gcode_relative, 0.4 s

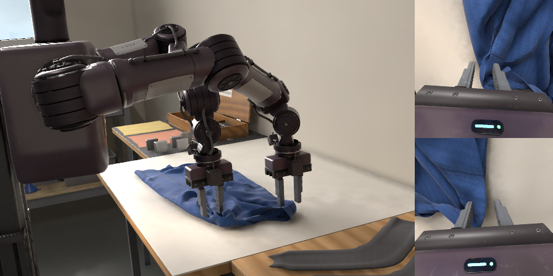R 585 6 855, 0 0 -100, 99 11 0, 40. L 381 30 856, 0 0 -100, 99 12 0, 33. Base. Camera 93 -1078 1307, 25 94 -22, 96 -27 -8

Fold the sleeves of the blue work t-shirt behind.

T1 G91 G1 X-0.3 Y-0.2 Z-8.8
T2 G91 G1 X0.1 Y0.2 Z-8.1
